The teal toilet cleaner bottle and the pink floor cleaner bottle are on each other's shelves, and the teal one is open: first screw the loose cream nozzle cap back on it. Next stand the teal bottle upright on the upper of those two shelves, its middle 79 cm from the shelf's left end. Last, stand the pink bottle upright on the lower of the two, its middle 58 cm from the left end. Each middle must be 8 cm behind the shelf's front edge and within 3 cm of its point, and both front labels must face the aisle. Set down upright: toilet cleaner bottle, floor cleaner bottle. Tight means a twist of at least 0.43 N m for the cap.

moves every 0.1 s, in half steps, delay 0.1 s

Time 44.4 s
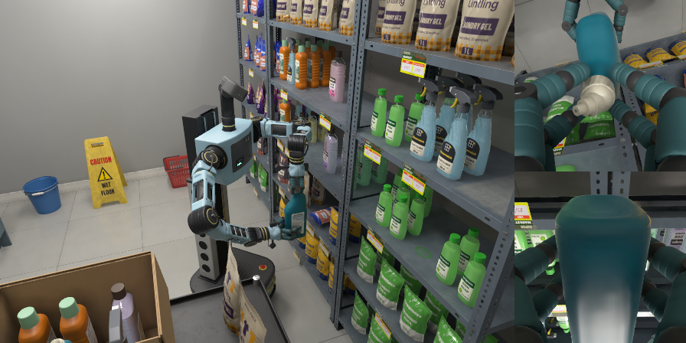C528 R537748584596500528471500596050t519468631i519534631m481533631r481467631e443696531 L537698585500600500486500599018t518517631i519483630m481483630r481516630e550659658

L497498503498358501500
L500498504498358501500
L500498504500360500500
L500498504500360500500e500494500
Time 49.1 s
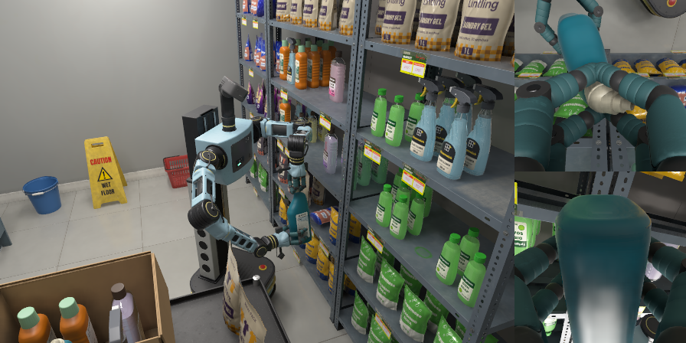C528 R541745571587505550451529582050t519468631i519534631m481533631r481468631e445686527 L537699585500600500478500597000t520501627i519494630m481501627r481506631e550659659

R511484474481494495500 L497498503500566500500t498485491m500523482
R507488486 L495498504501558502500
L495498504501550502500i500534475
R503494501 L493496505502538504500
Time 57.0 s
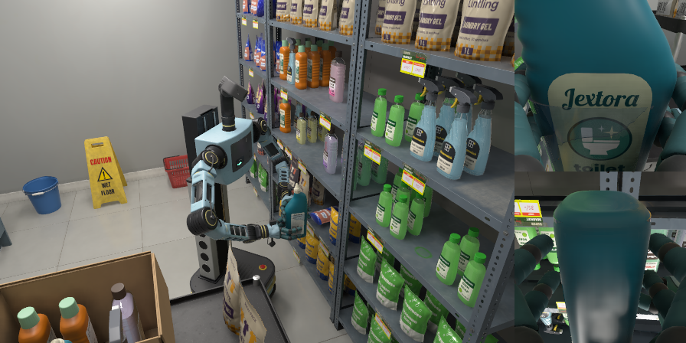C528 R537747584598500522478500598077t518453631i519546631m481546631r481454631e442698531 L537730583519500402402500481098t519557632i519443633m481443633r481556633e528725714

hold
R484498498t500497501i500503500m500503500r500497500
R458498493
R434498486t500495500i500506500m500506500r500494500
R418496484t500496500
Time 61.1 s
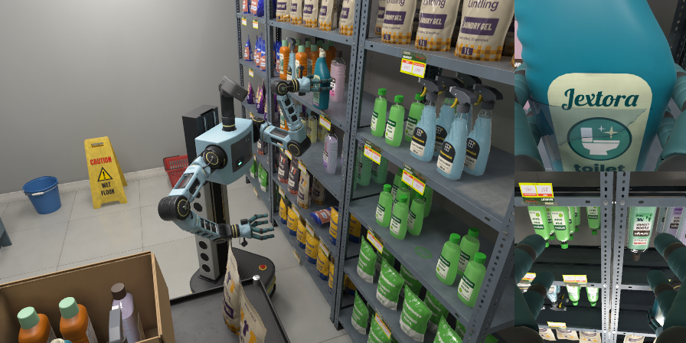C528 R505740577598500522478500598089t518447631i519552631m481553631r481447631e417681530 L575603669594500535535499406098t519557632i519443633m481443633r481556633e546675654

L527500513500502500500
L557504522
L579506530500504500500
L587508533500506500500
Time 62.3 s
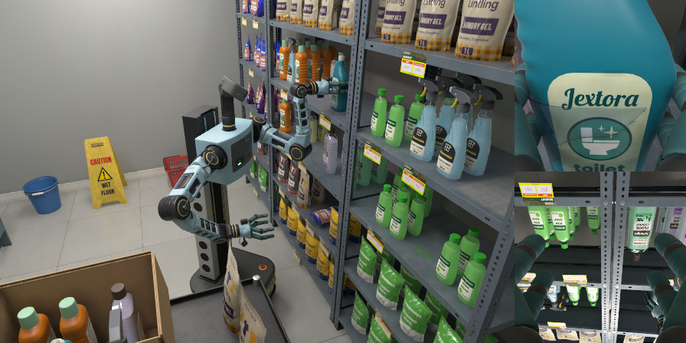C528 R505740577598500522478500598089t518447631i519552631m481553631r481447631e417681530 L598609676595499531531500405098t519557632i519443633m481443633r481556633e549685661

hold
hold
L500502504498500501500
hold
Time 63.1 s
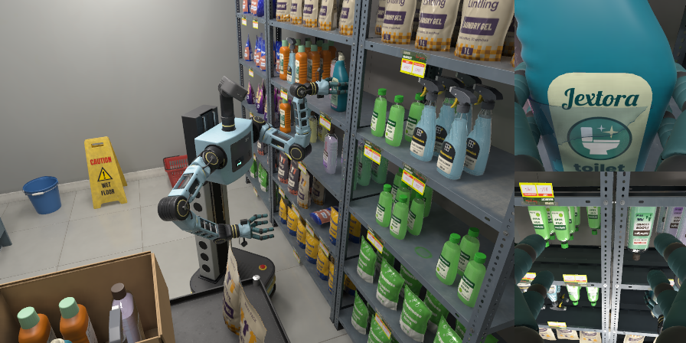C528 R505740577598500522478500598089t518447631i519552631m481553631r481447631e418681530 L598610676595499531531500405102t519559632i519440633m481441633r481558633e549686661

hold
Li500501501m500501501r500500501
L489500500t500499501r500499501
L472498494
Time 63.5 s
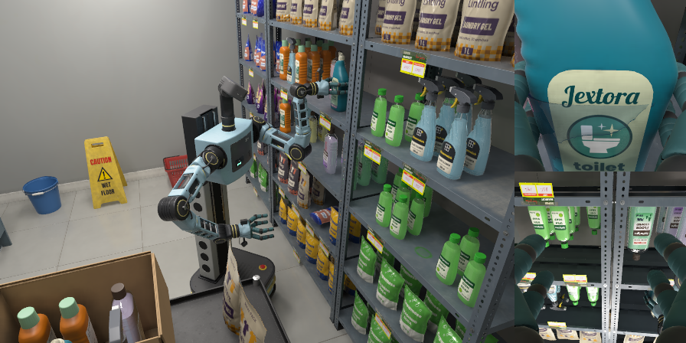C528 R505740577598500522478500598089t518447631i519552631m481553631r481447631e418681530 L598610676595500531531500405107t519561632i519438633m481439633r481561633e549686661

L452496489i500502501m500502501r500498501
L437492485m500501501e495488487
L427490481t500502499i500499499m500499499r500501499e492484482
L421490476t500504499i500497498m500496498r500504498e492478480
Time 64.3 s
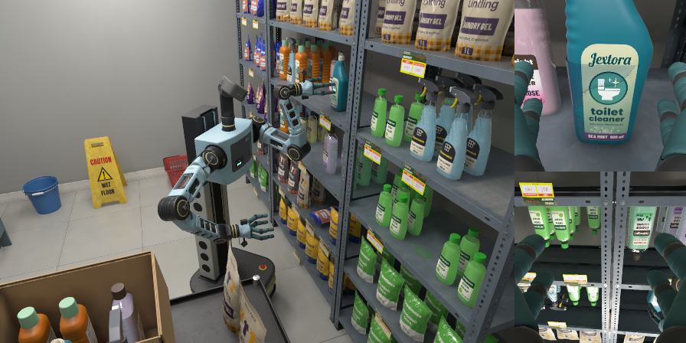C528 R505740577598500522478500598089t518447631i519552631m481553631r481447631e418681530 L578609674595497531531499405112t519565631i519436632m481436632r481564632e547683657

L463504619499500507500t500501500e495458483
L477498627501502513500e506440489
L495498628503500512500i500499500m500499500r500501500e514440503
L514500628500498504500
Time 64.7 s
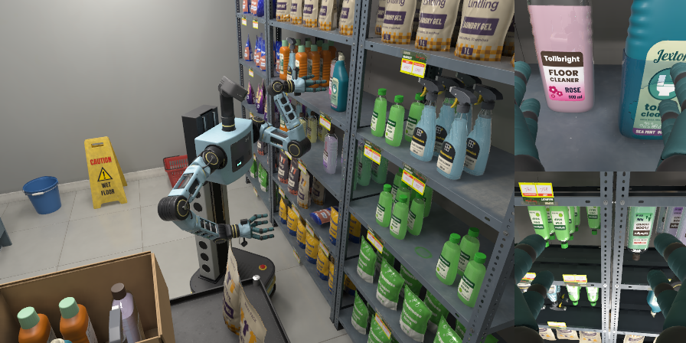C528 R505740577598500522478500598089t518447631i519552631m481553631r481447631e417681530 L572609692596500530530500404112t519566631i519435631m481435631r481565631e547679656

L521502608
L517502571
L506500536499498498500
hold
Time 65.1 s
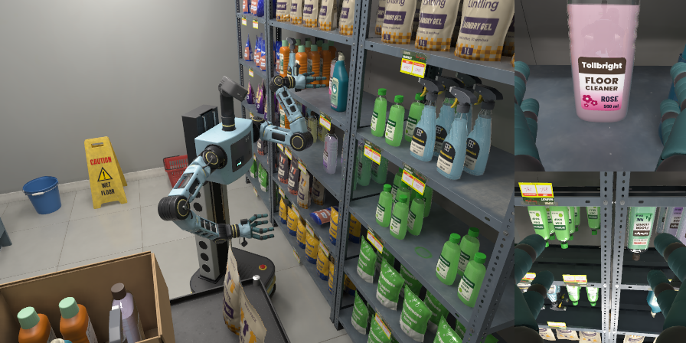C528 R505740577598500522478500598089t518447631i519552631m481553631r481447631e418681530 L575609707595501530530500405112t519566631i519434631m481434631r481566631e550672659

hold
hold
L527500513
L554500521500502500500
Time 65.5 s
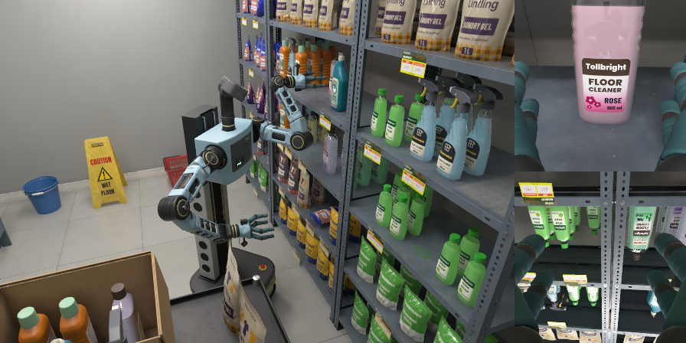C528 R505740577598500522478500598089t518447631i519552631m481553631r481447631e418681530 L575609708595500530530500405112t519566631i519434631m481434631r481566631e551672659

L573500526
L580500525500504500500
L575500523
L570500518
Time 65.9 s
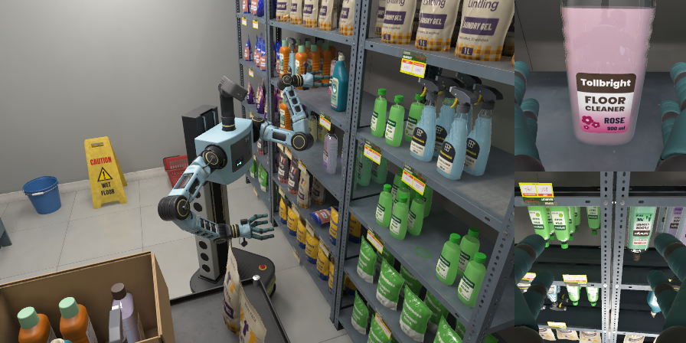C528 R505740577598500522478500598089t518447631i519552631m481553631r481447631e418681530 L587609711596501529529500404112t519566631i519434631m481434631r481566631e552674661

L565500516
L560500514t500499500i500502500m500502500r500499500
L556500514i500501500m500501500
L549500514
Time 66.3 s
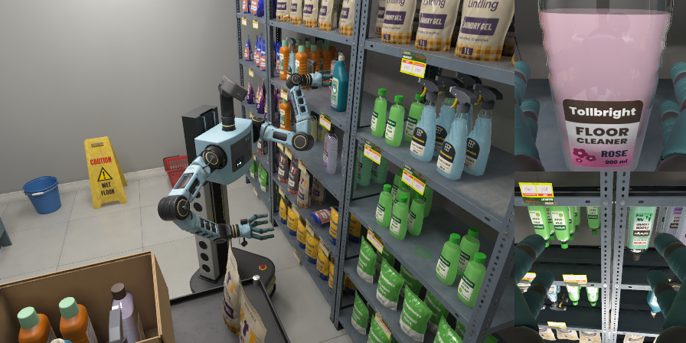C528 R505740577598500522478500598089t518447631i519552631m481553631r481447631e418681530 L598609713596501528528500404112t519565631i519435631m481435631r481565632e553675663

L532500510
hold
hold
Lt500495500i500505500m500505500r500496500
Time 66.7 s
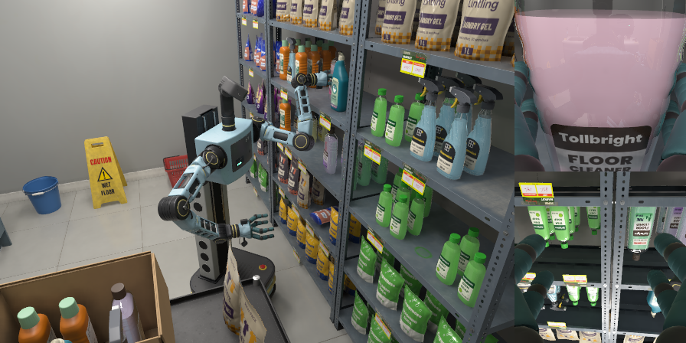C528 R505740577598500522478500598089t518447631i519552631m481553631r481447631e418681530 L604609715596501528528500404112t519565631i519435631m481435631r481565632e553676664

hold
Lt500496500
L499500503t500497500i500503500m500503500r500497500
Lt500497501i500505501m500505501r500496501
Lt500488502i500518503m500518503r500482503
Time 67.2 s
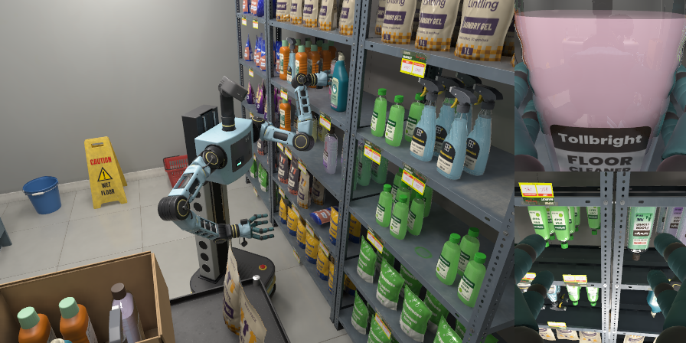C528 R505740577598500522478500598089t518447631i519552631m481553631r481447631e418681530 L604609714596501528528500404103t519559631i519440631m481440631r481560632e553676664

Lt500498501i500504501m500504501r500497501
Lt500491501i500514502m500515502r500486502
Lt500482501i500529500m500531500r500469501
Lt500473499i500540496m500542496r500457497
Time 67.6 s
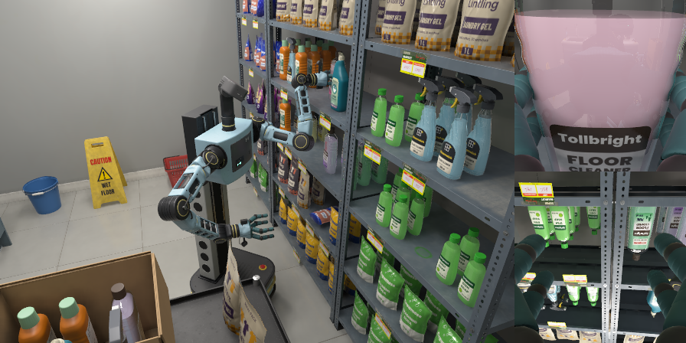C528 R505740577598500522478500598089t518447631i519552631m481553631r481447631e418681530 L604609714596501528528500404089t519554633i519448633m481447633r481555633e553676664

Li500538496m500540496r500458497
hold
Lr500460497
Lt500478500i500538496
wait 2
L493486503501500497500
L484474504
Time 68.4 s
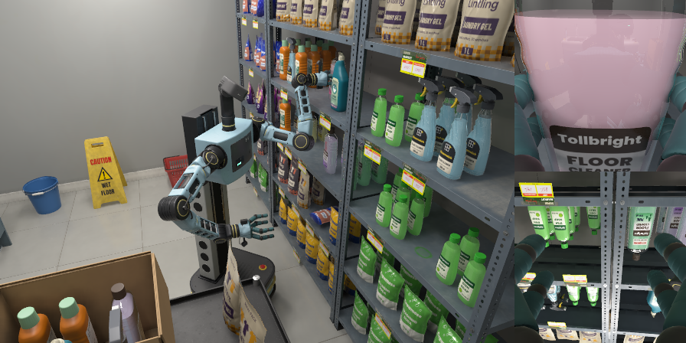C528 R505740577598500522478500598089t518447631i519552631m481553631r481447631e418681530 L604609714596501529529500404083t519550632i519451633m481450633r481552633e553676664

L464468508
L439470510
L418472510
L404476509500498500500
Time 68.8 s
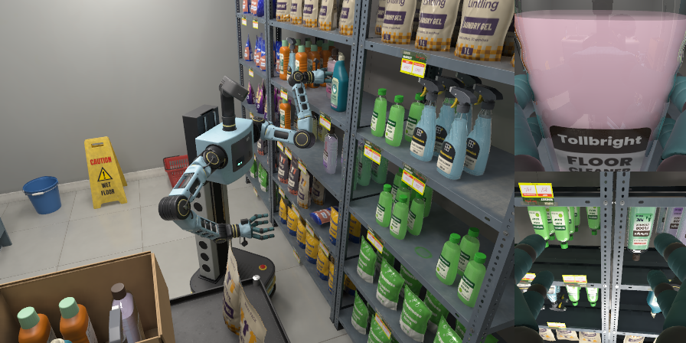C528 R505739577598500522478500598089t518447631i519552631m481553631r481447631e417681530 L598606716596500528528500404083t519550632i519451633m481450633r481552633e554673664

L396478504500494500500e487448479
L389482503498492501500e485448474
L385482500498490501500e484446478
L383484501498488501500e479444476
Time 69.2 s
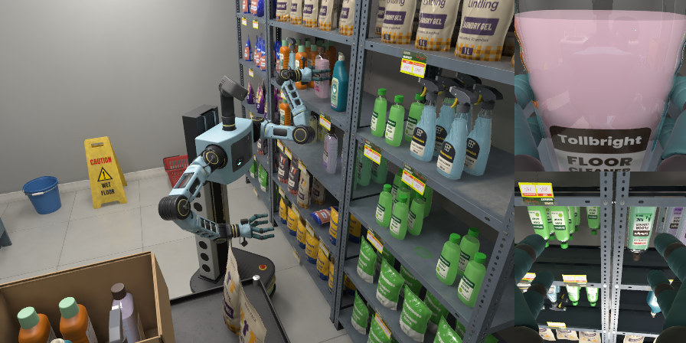C528 R505739577598500522478500598089t518447631i519552631m481553631r481447631e418681530 L582603717595499531531500405083t519550632i519451633m481450633r481552633e553666662

L382484503498486501500e477442475
L383484505498484501500e480442482
L383486505498482501500e474444478
L389488505498482501500e468446476
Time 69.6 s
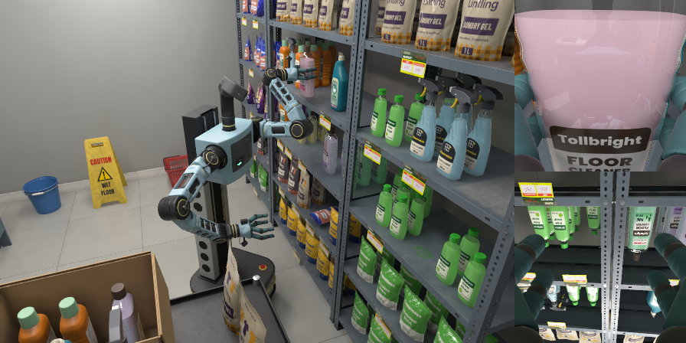C528 R505739577598500522478500598089t518447631i519552631m481553631r481447631e417681530 L563601717592499539539500408083t519550632i519451633m481450633r481552633e550657659

L420492505
hold
L482496503
L496496502501498502500
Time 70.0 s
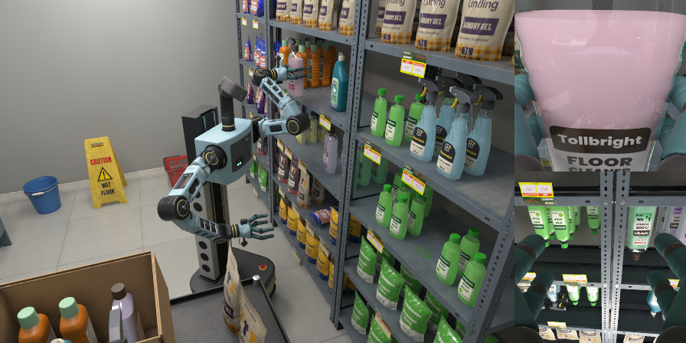C528 R505739577598500522478500598089t518447631i519552631m481553631r481447631e417681530 L550600718589499545545499411083t519550632i519451633m481450633r481552633e546649656

L498496501
hold
R498500501 L496498502
R498506501 L496502502
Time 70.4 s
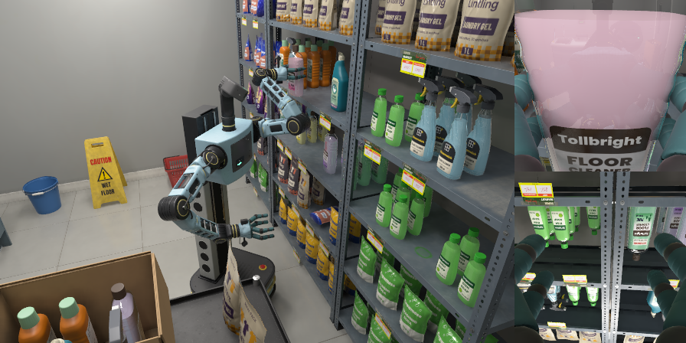C528 R505739577598500522478500598089t518447631i519552631m481553631r481447631e417681530 L550600718589499545545500411083t519550632i519451633m481450633r481552633e546649656

R498514501e504512498 L496510502e499512498
R498522501e502522499 L496520502e497520499
R498530501e500532500 L496528502e498530501
R498538501e500540500 L496536502498500501500e498538501
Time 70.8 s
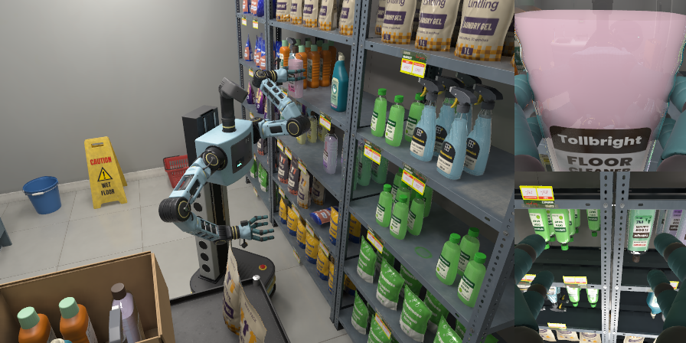C528 R505742577598500522478500598089t518447631i519552631m481553631r481447631e418683530 L550603718589499545545500411083t519550632i519451633m481450633r481552633e545651656

R498546501e500548500 L498544501e500546500
R498556501e504554500 L498552501e500554500
R498562501e508560499 L498560501e502560499
R498562501e506560500 L496560502e502560499
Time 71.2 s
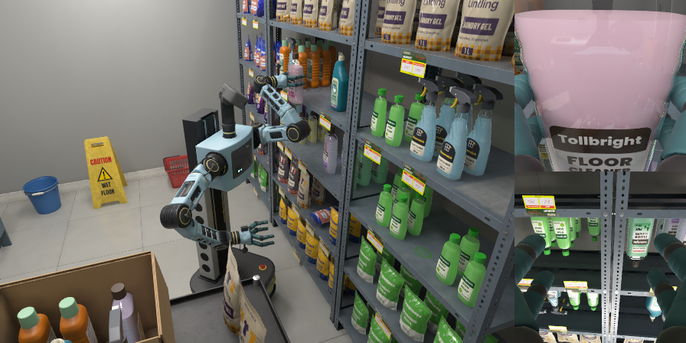C528 R505750577598500522478500598089t518447631i519552631m481553631r481447631e418690530 L550611718589500545545500411083t519550632i519451633m481450633r481552633e545658656

R498560501e504558500 L496558502e500558500
R498556501e502556499 L496552502e500554500
R498554501e500554500 L496550502e500554500
R498552501e498554501 L496550502e500552500
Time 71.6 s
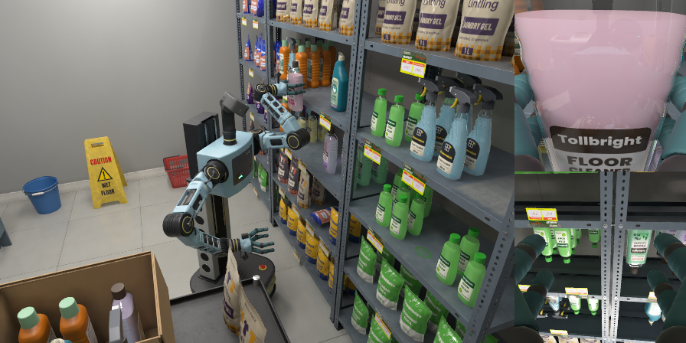C528 R505760577598500522478500598089t518447631i519552631m481553631r481447631e419700529 L550621718589500545545500411083t519550632i519451633m481450633r481552633e546668656

R498550501e498552501 L496548502e500550500
R498552501e500552500 L496550502e500552500
R498552501e500552500 L498548501e500552500
R498550501e500552500 L498548501e500552500
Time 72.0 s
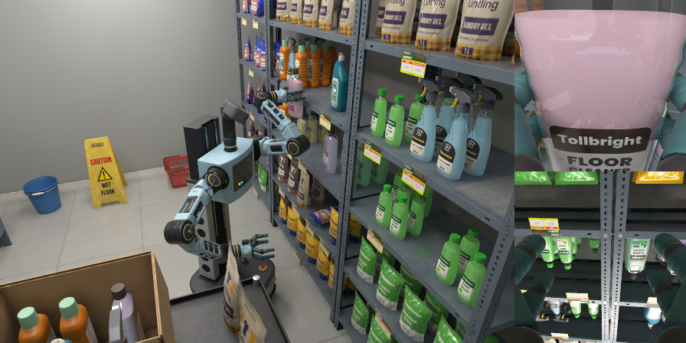C528 R505769577598500522478500598089t518447631i519552631m481553631r481447631e419709530 L550629718589500545545500411083t519550632i519451633m481450633r481552633e546677656

R498552501e500554500 L498550501e500552500
R498552501e502554499 L497550503e500552500
R500556500e502558499 L497554503e500554500
R500556500e500556500 L496552502e500554500
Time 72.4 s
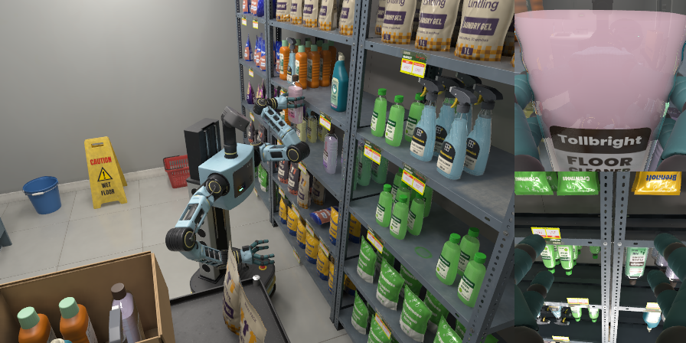C528 R505778577598500522478500598089t518447631i519552631m481553631r481447631e419718530 L550638718589500545545500411083t519550632i519451633m481450633r481552633e546686656

R498554501e500556500 L498550501e499554498
R498552501e498554501 L498548501e500552500
R498550501e500552500 L498548501e500552500
R498552501e500552500 L496550502e500552500
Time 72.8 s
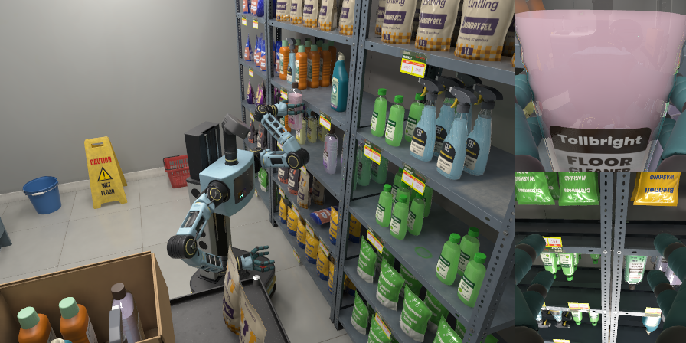C528 R505787577598500522478500598089t518447631i519552631m481553631r481447631e419727529 L550647718589500545545500411083t519550632i519451633m481450633r481552633e546695656

R498552501e500552500 L496550502e500552500
R498552501e500554500 L496548502e500552500
R498554501e500556500 L498550501e500554500
R500556500e500558500 L498554501e500556500
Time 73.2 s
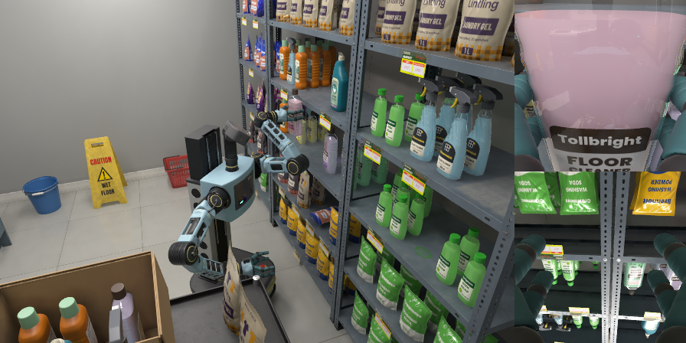C528 R505795577598500522478500598089t518447631i519552631m481553631r481447631e419735529 L550656718589500545545500411083t519550632i519451633m481450633r481552633e546704656

R500554500e500556500 L498552501e500556500
R499558503e502558499 L496556502e500558500
R498558501e500560500 L496556502e500558500
R498560501e500562500 L496558502e500560500
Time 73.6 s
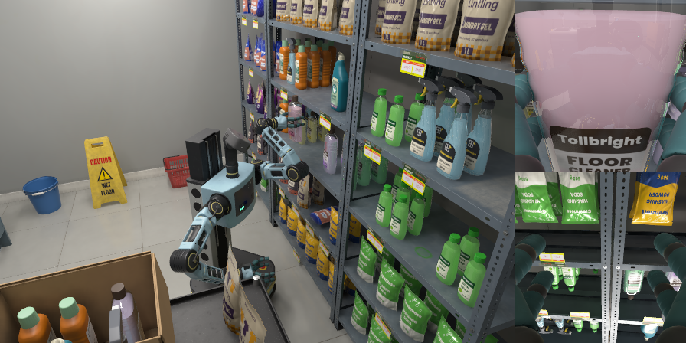C528 R505805577598500522478500598089t518447631i519552631m481553631r481447631e419745529 L550665718589500545545500411083t519550632i519451633m481450633r481552633e546713656

R498558501e498560501 L498556501e500558500
R498558501e500558500 L498554501e500556500
R500554500e500556500 L498552501e500554500
R500554500e500554500 L498550501e500552500
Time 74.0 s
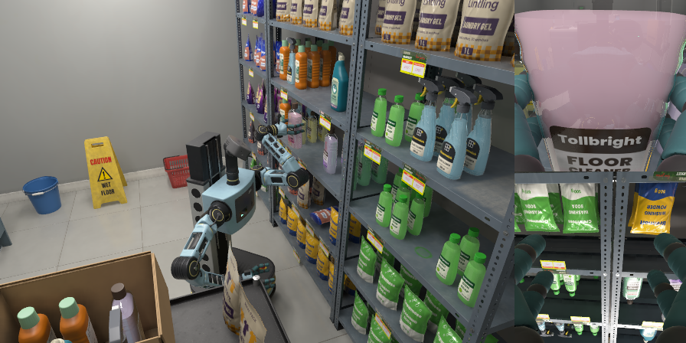C528 R505815577598500522478500598089t518447631i519552631m481553631r481447631e419754530 L550675718589500545545500411083t519550632i519451633m481450633r481552633e546723656

R500552500e500552500 L498548501e500550500
R498550501e500550500 L498546501e500548500
R498546501e500548500 L496544502e498546501
R498548501e500550500 L496546502e498550501
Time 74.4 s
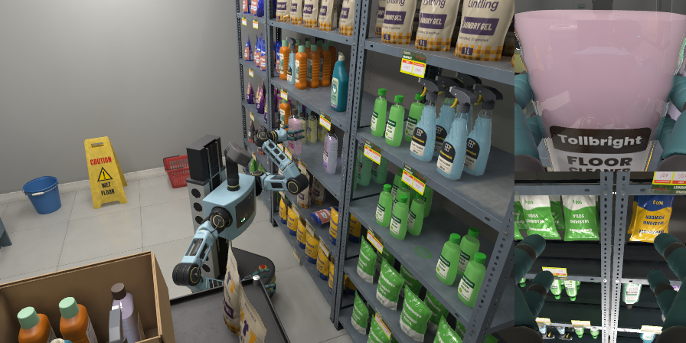C528 R505823577598500522478500598089t518447631i519552631m481553631r481447631e419763530 L550683718589500545545500411083t519550632i519451633m481450633r481552633e546731656

R498548501e497552499 L496546502e498550501
R500546500e494550500 L498544501e498548501
R500538500e494544500 L499536503e498542501
R499530503e496534502 L499528503e500534500
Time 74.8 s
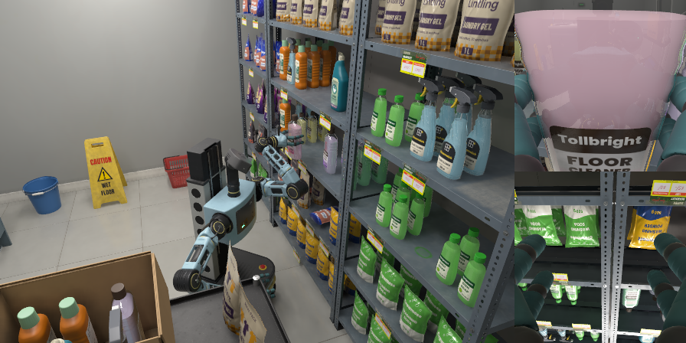C528 R505831577598500522478500598089t518447631i519552631m481553631r481447631e418771529 L550691718589500545545500411083t519550632i519451633m481450633r481552633e545739656

R498522501e498524501 L498518501
R498514501 L498510501
hold
hold
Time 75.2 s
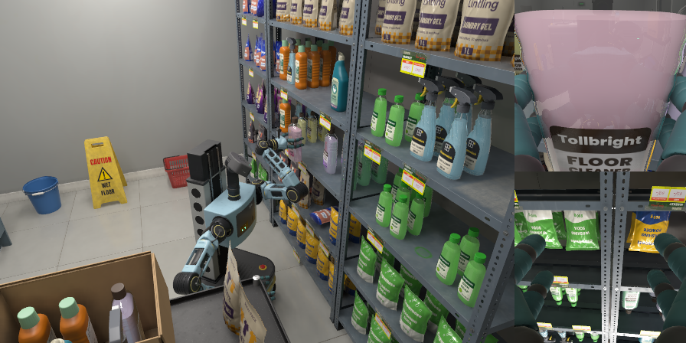C528 R505834577598500522478500598089t518447631i519552631m481553631r481447631e418776530 L550695718589500545545500411083t519550632i519451633m481450633r481552633e545744656

hold
hold
L529498512500504500500t500476501i500537497r500461498
L559500521500508500500
L581502529501510502500
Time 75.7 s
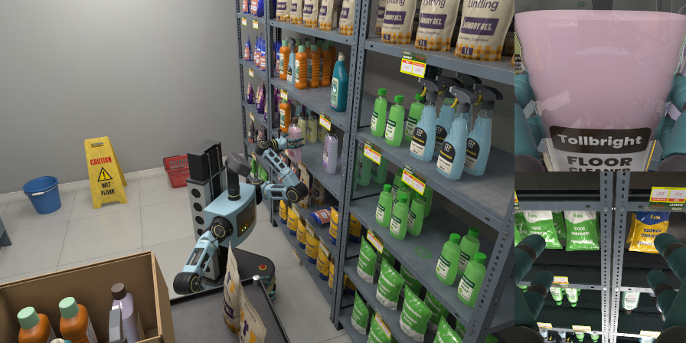C528 R505834577598500522478500598089t518447631i519552631m481553631r481447631e418776530 L551695718589500545545500411083t519550632i519451633m481450633r481552633e546744656

L589504532500512500500
L592504533500512500500
L592504533500512500500
L591504532500512500500
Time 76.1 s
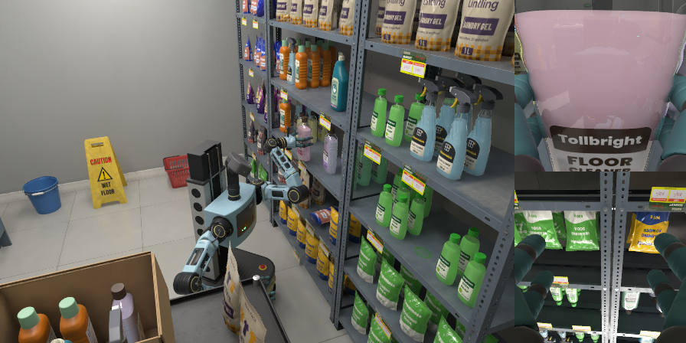C528 R505835577598500522478500598089t518447631i519552631m481553631r481447631e418776530 L566696723592500539539500408083t519550632i519451633m481450633r481552633e548748657

L586504529500512500500
L566512523
L541518515500506500500
L519520509
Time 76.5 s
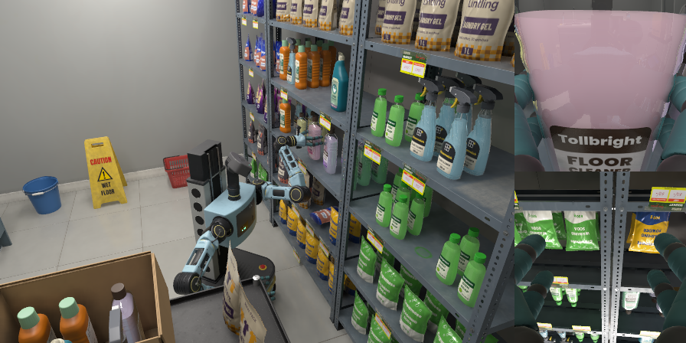C528 R505835577598500522478500598089t518447631i519552631m481553631r481447631e418776530 L581697728594501533533500406083t519550632i519451633m481450633r481552633e550750659

L506516504
L501510502
hold
hold
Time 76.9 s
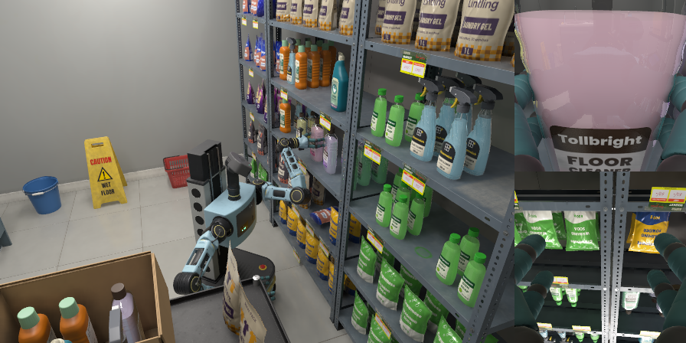C528 R505835577598500522478500598089t518447631i519552631m481553631r481447631e418776530 L583700729595500532532500405083t519550632i519451633m481450633r481552633e550752659

hold
L498502501500500500500t500488501i500519501m500520501r500480501
Lt500501500i500501500m500501500r500499500
Lt500502500i500498500m500498500r500502500
Lt500504500i500497500m500497500r500504500
Lt500508500i500493500m500493500r500508500
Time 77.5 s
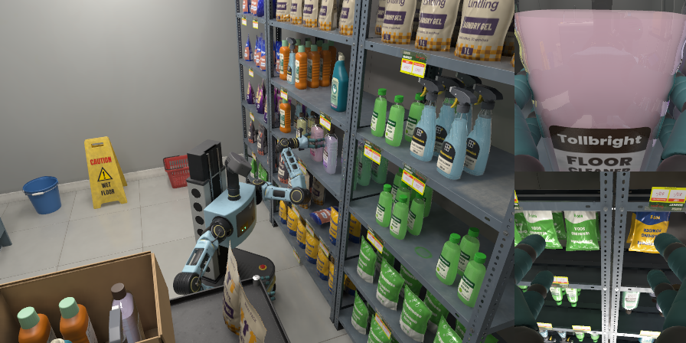C528 R505835577598500522478500598089t518447631i519552631m481553631r481447631e418776530 L583701729595500532532500405088t519552632i519448632m481447632r481554633e550753659

Lt500510499i500490499m500491499r500510499
Lt500507499i500491499m500492499r500507499
Li500495499m500496499r500502499
L486498497
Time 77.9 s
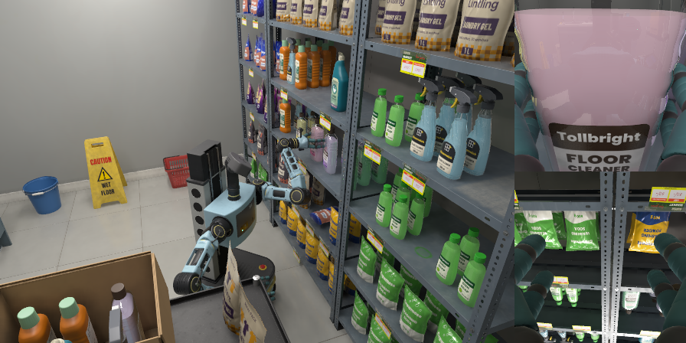C528 R505835577598500522478500598089t518447631i519552631m481553631r481447631e418776530 L583701728595500532532500405107t519562632i519439632m481438632r481563632e550753659

L466496490
L440492481
L421490476
L410484470500496500500
